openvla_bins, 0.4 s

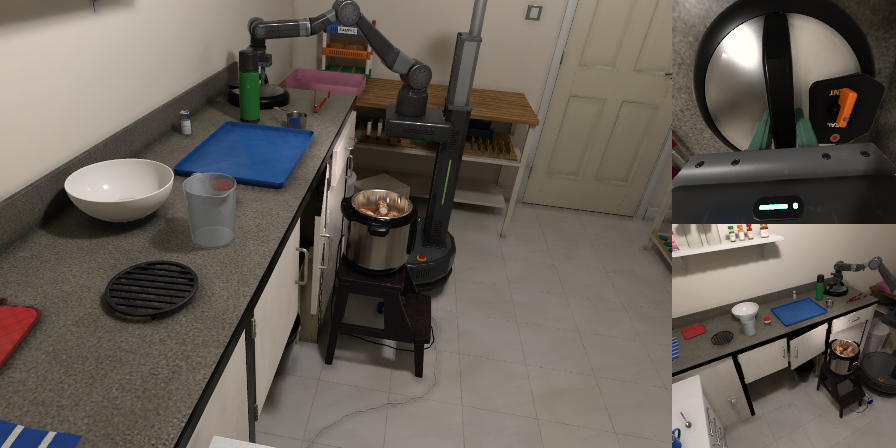R -336 -614 2168, -6 86 50, -98 -15 14, 26. Base. Camera 1640, 6 -86 -50

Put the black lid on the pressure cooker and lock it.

132 100 111 128 128 128 0 128 128 128
